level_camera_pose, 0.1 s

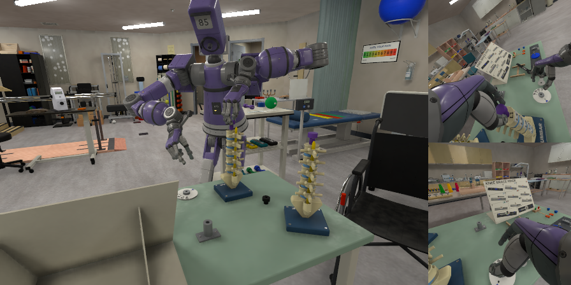R -117 321 872, 52 82 -24, -42 0 -91, 28, tips 15 17 125, 15 76 125, 6 43 74, -10 40 66. L 63 168 873, 1 100 0, 54 0 84, 19, tips 15 -29 124, 24 -63 125, 6 -64 125, -10 -43 56. Base. Camera 473, -1 28 96, 100 2 0
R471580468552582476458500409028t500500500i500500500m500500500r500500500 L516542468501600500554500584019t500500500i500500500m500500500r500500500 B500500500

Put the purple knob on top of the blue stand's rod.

R471580468552582476458500409029i500499500r500501500 L516542468500600500583500556005t501484495i499508497m500508497
